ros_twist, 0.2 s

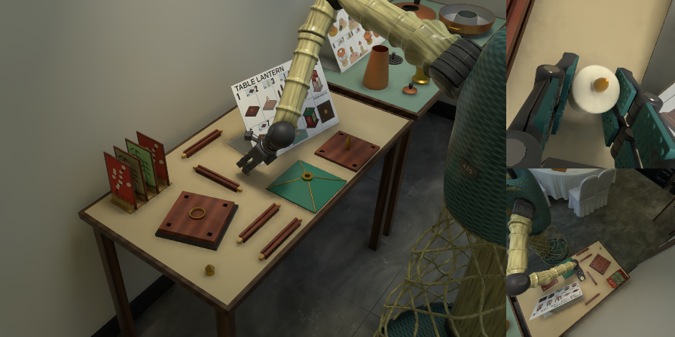R 483 -667 47, 28 -53 -80, -88 -48 1, 35. Base. Camera 1037 708 1222, -30 -72 -63, -92 39 -1

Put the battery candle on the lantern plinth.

twist: {linear: {x: 0.047, y: 0.031, z: 0.114}, angular: {x: 0.01, y: 0.00, z: 0.13}}
gripper: {position: 0.025}
cmd_vel: {linear: {x: 0.000, y: 0.000}, angular: {z: 0.00}}
